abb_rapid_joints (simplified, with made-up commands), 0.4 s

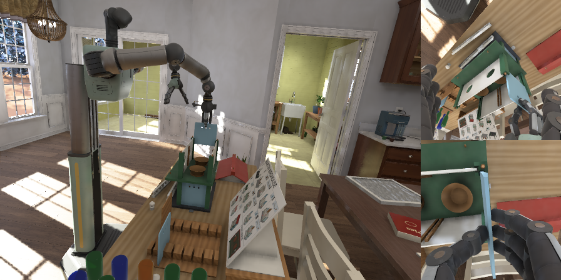R joints 106 -2 -119 67 -61 26 83, 609 52 414, 3 11 -99, 16 98 11, 0, tips 0 -10 145, 23 7 146, 0 7 147, -23 7 146. L joints 127 50 -108 137 -67 16 32, 413 147 528, 13 -22 -97, 85 53 -1, 126, tips 0 76 145, 23 -74 147, 0 -74 147, -23 -74 147. Torso joints 918. Base. Camera 527 -1390 709, 8 96 -27, 99 -6 9
T_ROB_R: MoveAbsJ [106.1,-2.1,-118.7,67.4,-61.3,26.3,83.1], v10, fine, tool0;
T_ROB_R: g_MoveTo 0.0;
T_ROB_R: Set_thumb [0.0,-10.4,144.5];
T_ROB_R: Set_index [23.0,7.4,146.1];
T_ROB_R: Set_middle [0.0,6.9,146.8];
T_ROB_R: Set_ring [-23.0,7.0,146.3];
T_ROB_L: MoveAbsJ [126.7,50.3,-107.9,136.6,-66.7,16.3,31.6], v10, fine, tool0;
T_ROB_L: g_MoveTo 126.1;
T_ROB_L: Set_thumb [0.0,75.6,145.4];
T_ROB_L: Set_index [23.0,-74.2,146.8];
T_ROB_L: Set_middle [0.0,-73.6,146.7];
T_ROB_L: Set_ring [-23.0,-74.0,146.7];
Set_torso [918.5];
Set_base [0.0,0.0,0.0];

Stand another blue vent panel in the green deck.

T_ROB_R: MoveAbsJ [98.7,-3.2,-122.5,65.0,-55.4,21.7,83.2], v200, fine, tool0;
T_ROB_R: Set_thumb [0.0,13.8,131.4];
T_ROB_R: Set_index [23.0,-6.3,139.3];
T_ROB_R: Set_middle [0.0,-9.8,138.0];
T_ROB_R: Set_ring [-23.0,-6.3,140.0];
T_ROB_L: MoveAbsJ [126.8,50.4,-107.8,136.6,-66.8,16.5,31.6], v10, fine, tool0;
T_ROB_L: g_MoveTo 126.0;
T_ROB_L: Set_thumb [0.0,75.5,145.4];
T_ROB_L: Set_index [23.0,-74.2,146.9];
T_ROB_L: Set_middle [0.0,-73.1,146.8];
T_ROB_L: Set_ring [-23.0,-73.3,146.9];
Set_torso [917.6];
Set_base [0.0,-0.1,0.0];
